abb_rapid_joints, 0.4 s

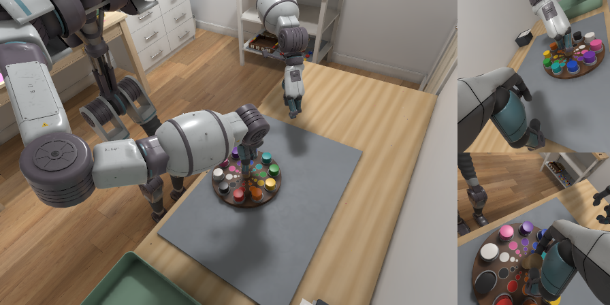R joints 90 30 -98 96 91 -64 -50, 600 -4 79, 12 -29 -95, -38 87 -31, 15, tips 23 33 133, 26 82 134, 9 54 80. L joints 78 69 -84 109 82 -39 -12, 614 285 117, 0 0 -100, -65 76 0, 28, tips 24 -25 133, 25 -91 135, 9 -55 92. Torso joints 535. Base. Camera 930 -486 846, -42 50 -76, 82 56 -8
T_ROB_R: MoveAbsJ [90.4,29.9,-98.3,96.1,90.9,-63.5,-49.6], vmax, fine, tool0;
T_ROB_R: g_MoveTo 14.8;
T_ROB_R: Set_thumb [23.0,32.9,133.1];
T_ROB_R: Set_index [25.8,81.7,134.4];
T_ROB_R: Set_middle [8.8,54.5,79.8];
T_ROB_L: MoveAbsJ [77.6,69.1,-84.0,109.5,82.3,-38.8,-12.3], vmax, fine, tool0;
T_ROB_L: g_MoveTo 27.8;
T_ROB_L: Set_thumb [24.0,-24.8,133.2];
T_ROB_L: Set_index [24.6,-91.3,135.0];
T_ROB_L: Set_middle [8.9,-54.6,92.3];
Set_torso [534.9];
Set_base [0.0,0.0,0.0];

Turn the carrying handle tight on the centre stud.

T_ROB_R: MoveAbsJ [88.6,34.0,-97.3,102.7,72.7,-58.3,1.3], vmax, fine, tool0;
T_ROB_R: g_MoveTo 0.0;
T_ROB_R: Set_thumb [25.7,45.5,128.7];
T_ROB_R: Set_index [27.8,69.3,129.4];
T_ROB_R: Set_middle [8.8,55.1,79.1];
T_ROB_L: MoveAbsJ [77.7,69.2,-83.9,109.5,82.3,-38.8,-12.4], vmax, fine, tool0;
T_ROB_L: g_MoveTo 28.4;
T_ROB_L: Set_thumb [23.7,-24.4,132.9];
T_ROB_L: Set_index [24.5,-91.2,135.0];
T_ROB_L: Set_middle [8.9,-54.7,92.4];
